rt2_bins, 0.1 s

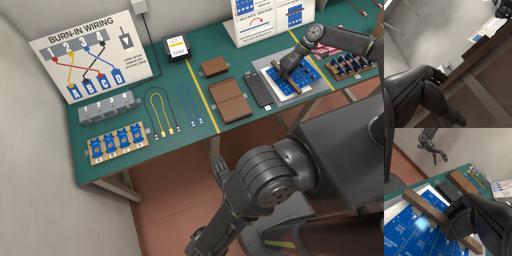R 489 -191 839, -6 1 -100, -14 99 2, 11, tips 12 28 103, 20 52 105, 5 51 105, -9 36 47, -18 35 42. L 248 219 745, 82 -1 -58, -58 0 -82, 79, tips 13 6 104, 18 -85 105, 4 -85 105, -10 -86 102, -23 -84 88. Base. Camera 5 346 1738, 41 -7 -91, -35 -93 -9

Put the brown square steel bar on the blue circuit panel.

0 128 128 128 128 128 128 255 125 114 136 130 135 130 129 135 132 128 128 128 128 128 128 128 128 128 128 128 128 7 128 128 128 128 128 128 128 128 128 128 128 128 128 128 128 128 128 128
